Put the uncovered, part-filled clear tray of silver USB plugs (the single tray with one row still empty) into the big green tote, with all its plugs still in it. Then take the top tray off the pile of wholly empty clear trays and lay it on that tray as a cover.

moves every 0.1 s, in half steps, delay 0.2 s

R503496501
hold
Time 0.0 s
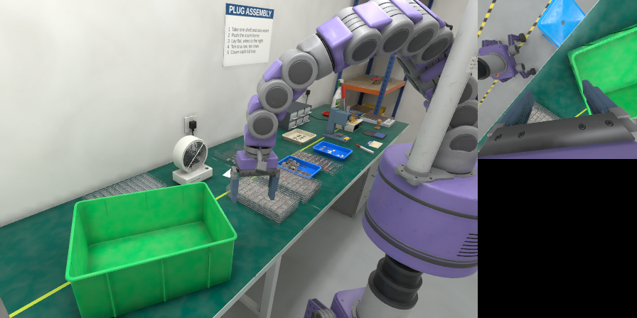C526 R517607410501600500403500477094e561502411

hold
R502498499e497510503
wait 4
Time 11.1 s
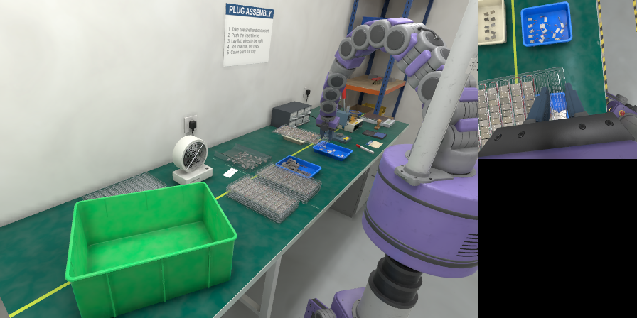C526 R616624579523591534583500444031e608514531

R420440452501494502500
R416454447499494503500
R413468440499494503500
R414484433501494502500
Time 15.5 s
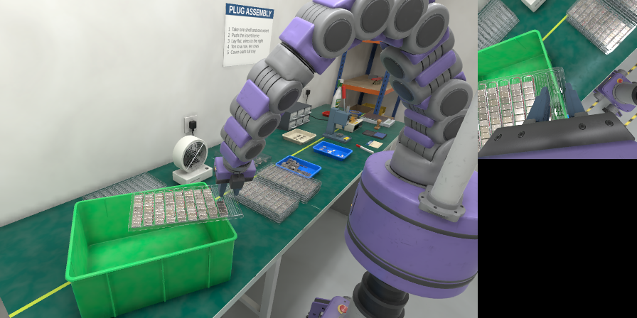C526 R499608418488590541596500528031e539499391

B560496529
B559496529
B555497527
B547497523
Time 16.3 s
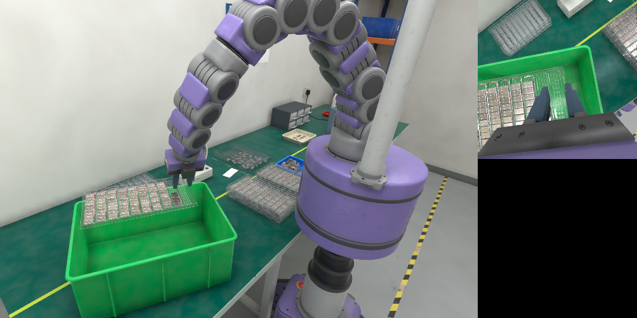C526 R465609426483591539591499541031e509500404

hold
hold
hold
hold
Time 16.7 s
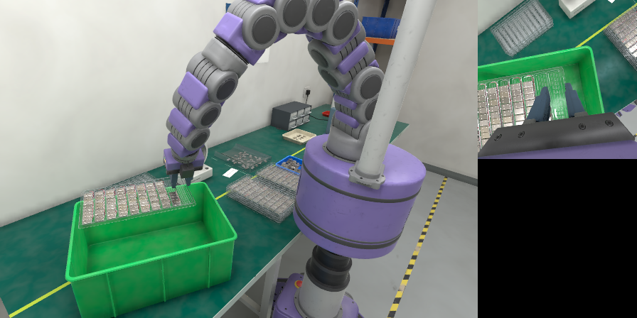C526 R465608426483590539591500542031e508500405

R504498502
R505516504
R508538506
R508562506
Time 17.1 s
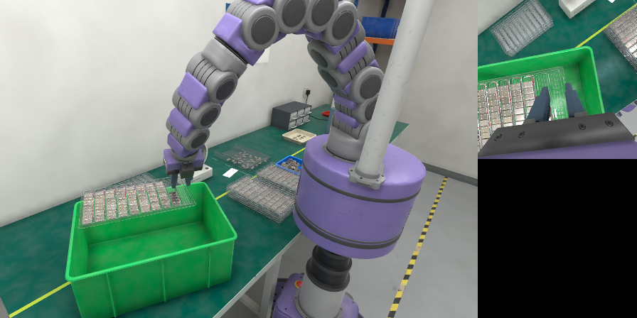C526 R465609426483591539591500541031e508500405

R507578505
R504586502
R504588500497500503500
R504584500
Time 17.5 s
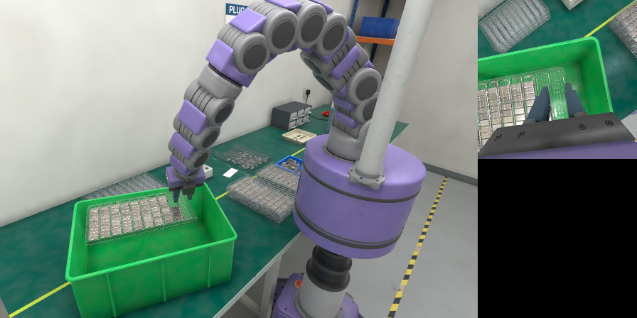C526 R466622427483590539591499541031e504511403

R503584499
R501586498
R504586502
R504574502
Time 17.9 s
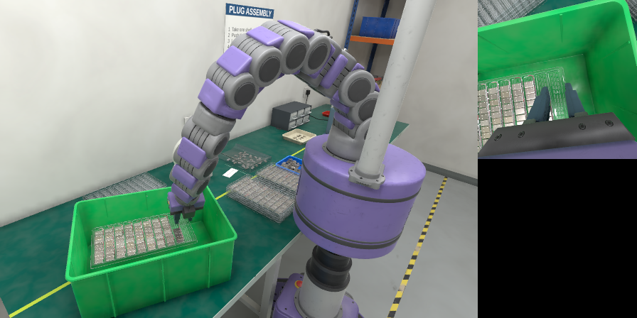C526 R466644427483591539591500541031e500528401

R503562499
R503548499
R503538499
R501524498
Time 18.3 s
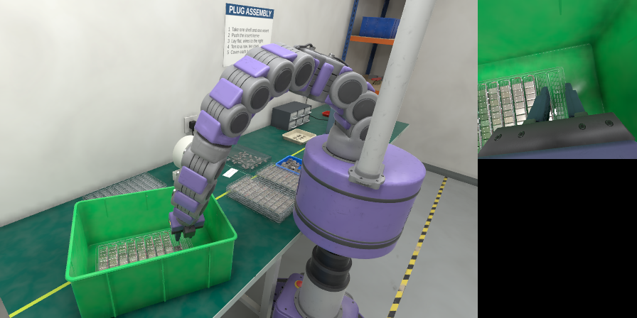C526 R466660427483591539591500541031e497545402

R500512500
R503506503
R504502502
hold
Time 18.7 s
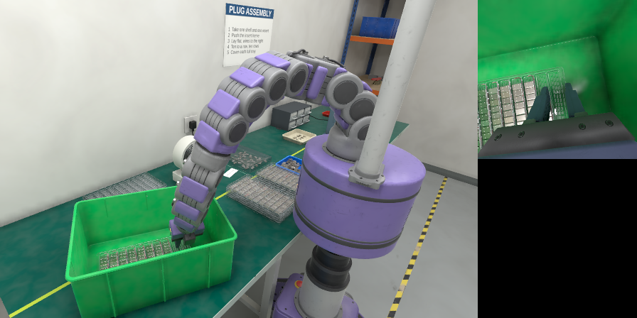C526 R466666427482591538591500541031e497551404

hold
hold
R502498501500500500510
R502498501500500500507
hold
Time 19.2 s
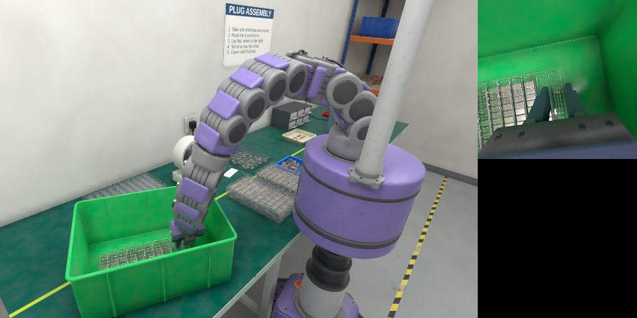C526 R466667427482591538591500541031e497552405

hold
R504488502
R502474501
R502448501
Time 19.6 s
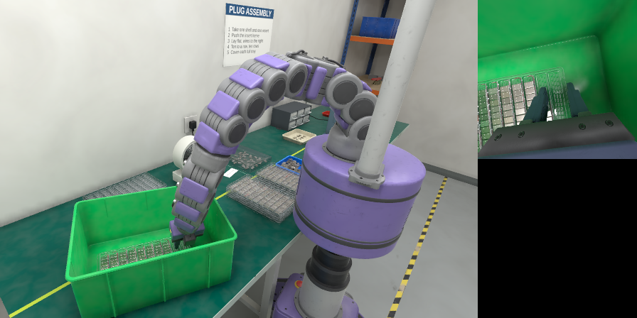C526 R466667427483591538591500541038e496552405

R500416500
R498394499500500500504
R502390501
R502390501
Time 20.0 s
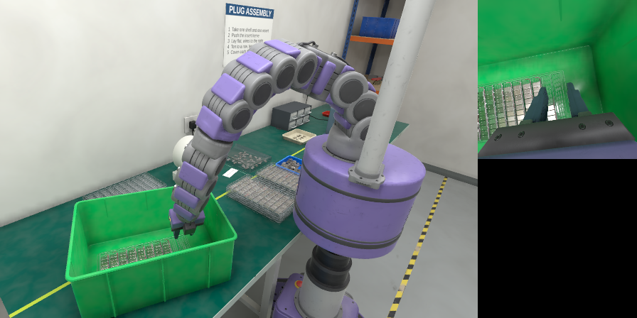C526 R466654427482591538591501541038e498542402

R499390502
R490394509502498501500
R469400517500496500500
R448420530500492500500
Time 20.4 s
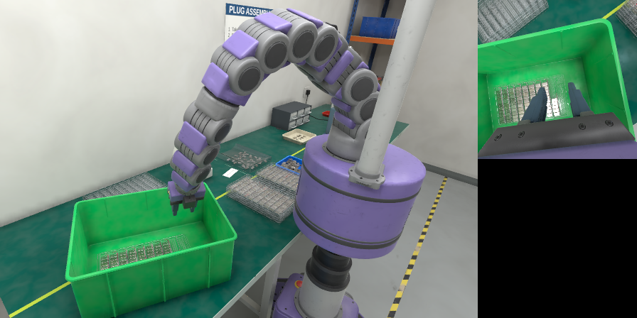C526 R466631427482591538591500541042e502521401

R428446545500486500500
R417470555500484500500
R414486561499484502500
R414494563500484504500
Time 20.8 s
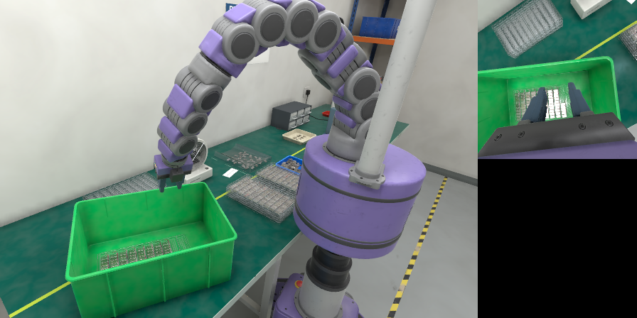C526 R453616434480591536587500549042e499508412

R416498566502484505500
R420500572503484503500
R423504576503482503500
R427512577502484505500
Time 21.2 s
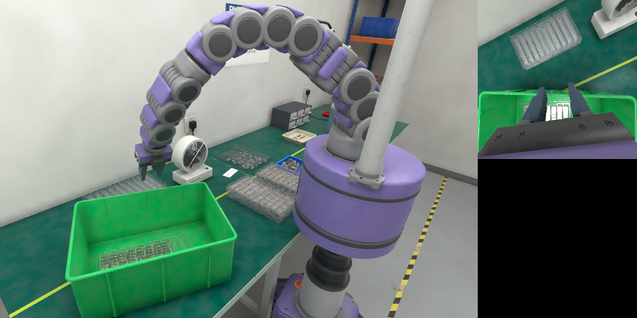C526 R435616448475591533581501558042e489510427

R430520574502486505500
R438534576505486504500
R440542576505486504500
R445546576504486506500
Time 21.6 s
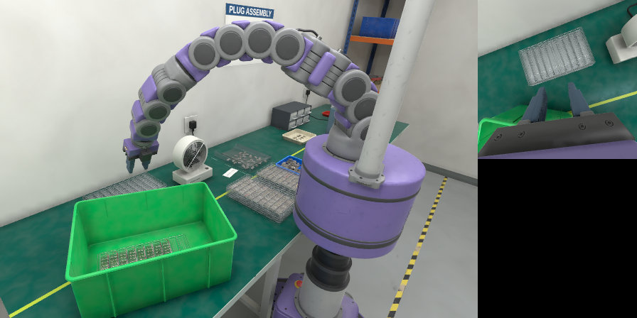C526 R419620464470590531574501567042e481518441

R448546578504486506500
R450550579504488506500
R454554576506488507500
R462558566507490505500
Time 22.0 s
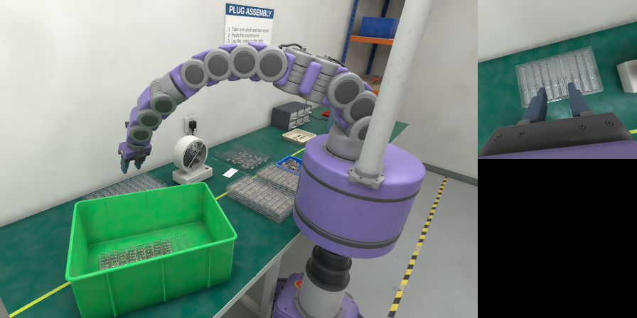C526 R407631481465589531567501574042e475533453

R473558547503492503500
R486554527
R494544513501498503500
R500528504501498503500
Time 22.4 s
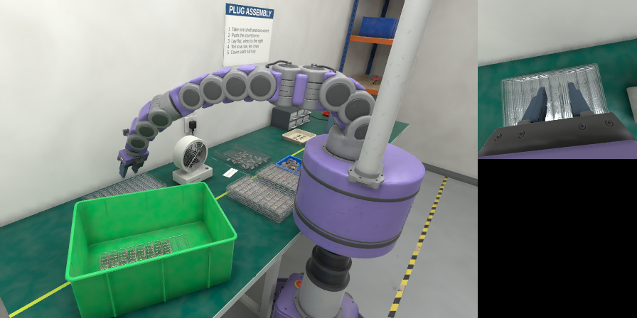C526 R399644493462587531562500578042e471551464

hold
R502500501
hold
hold
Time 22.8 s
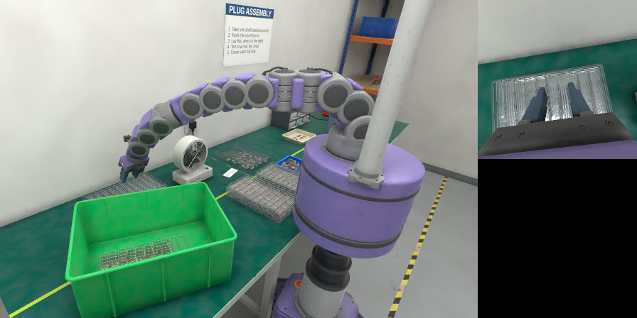C526 R399649494461587531561500579042e471558465

R504498502
R505500502
R507504503500502500500
R509504504
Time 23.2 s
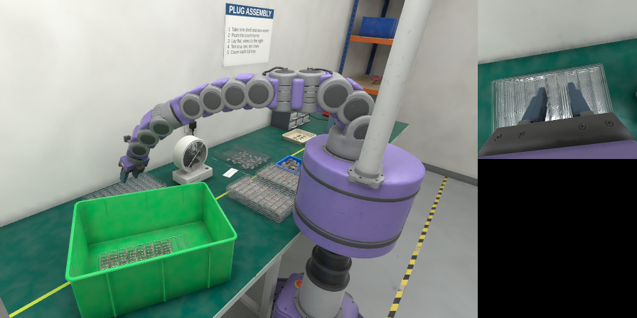C526 R399650494461587531561500579042e471559465

R509504504500502500500
R508504506
R509506504502502501500
R507506503
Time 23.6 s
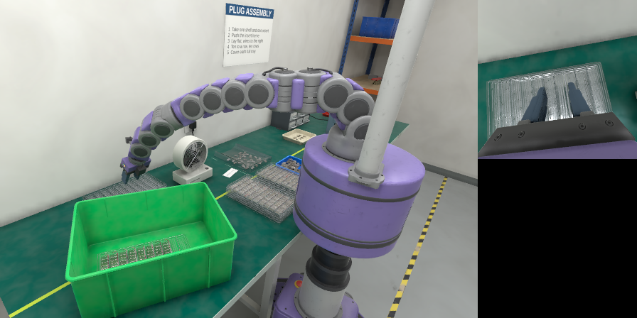C526 R400652495461587531563500578042e471559465

R506506501499502502500
R507506503
R505508502
R504508502
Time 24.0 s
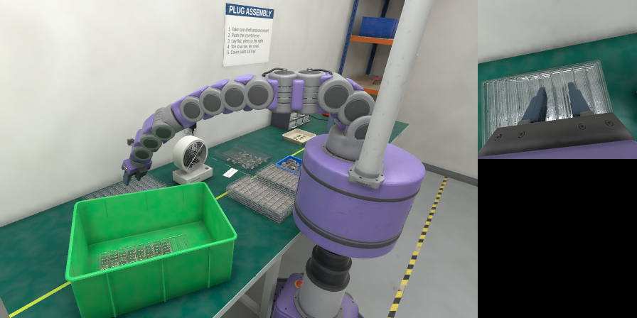C526 R401654496461586532564500577042e472561465

R504508502
R502504501500500500500
R502504501
R500506500
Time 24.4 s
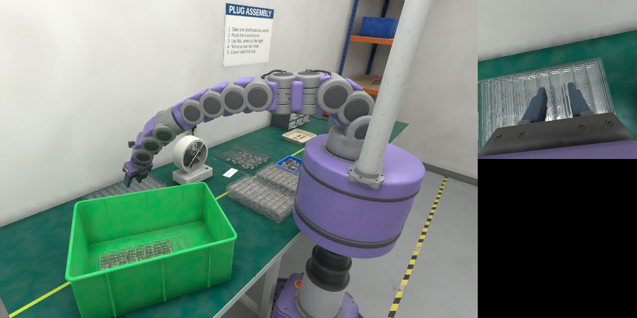C526 R401656496461587532564500577042e472563465

R502496501
hold
hold
hold
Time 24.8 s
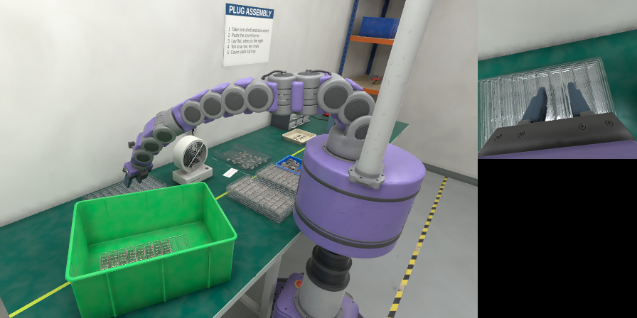C526 R401656496461587532564500577042e472564465

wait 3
R500494500
hold
R502494501
R504494502500500500481
hold
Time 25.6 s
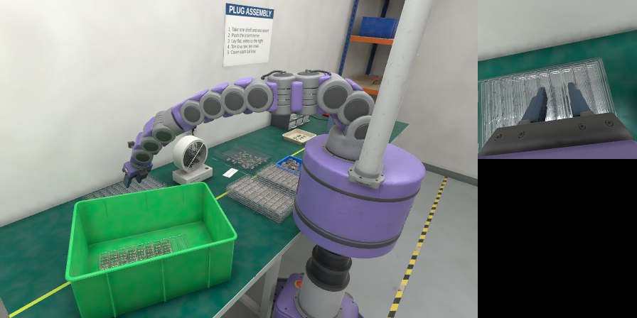C526 R401656496461587532564500577042e472564465

R502496501
hold
hold
hold
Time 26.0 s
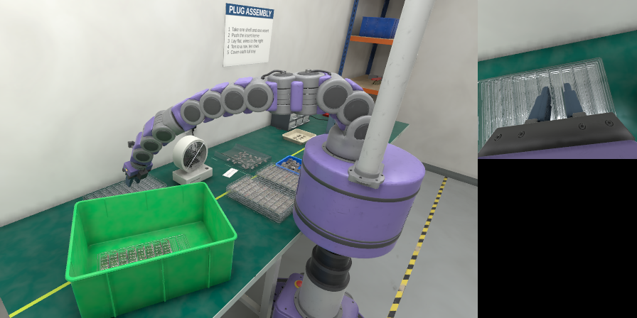C526 R401656496462587532564500577027e472563465

R503488499500500500496
R503476497
R504456495
R508440491500502500500
R514422473498504499500
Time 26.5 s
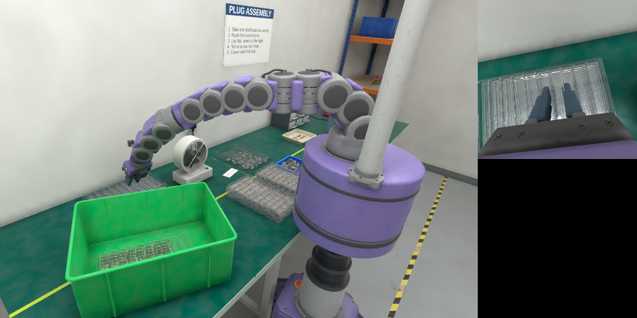C526 R401654495461587532564500577027e472561465

R515406456498506499500
R522408444497508497500
R524410441497510497500
R528414436498510495500
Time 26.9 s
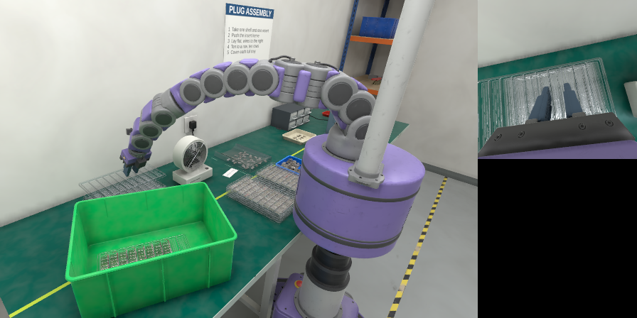C526 R403639490462587532565501576027e473544461

R529418430499510497500
R536434422499512497500
R545456413498514495500
R547472407497516497500
